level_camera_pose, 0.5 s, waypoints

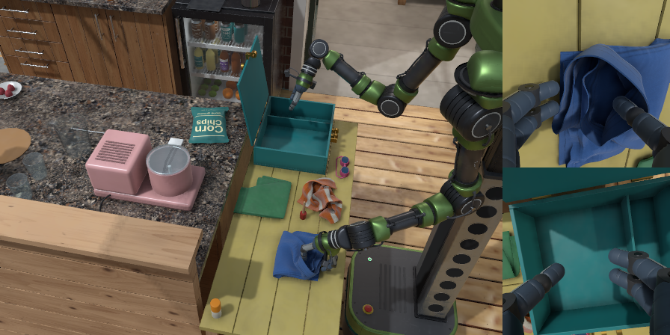R 162 1239 1574, -30 95 6, 27 2 96, 45, tips 0 -31 146, 12 31 147, -12 31 147. L 207 1421 939, -25 97 7, -93 -26 26, 55, tips 0 37 145, 12 -36 147, -12 -36 147. Base. Camera 1472, 0 72 70, 100 1 0
R541810643470595506527502596045t500500500i500500500m500500500 L552855485475597507407474526055t500500500i500500500m500500500 B500500500

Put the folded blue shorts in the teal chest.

L570854479505600498404506527056t500501500
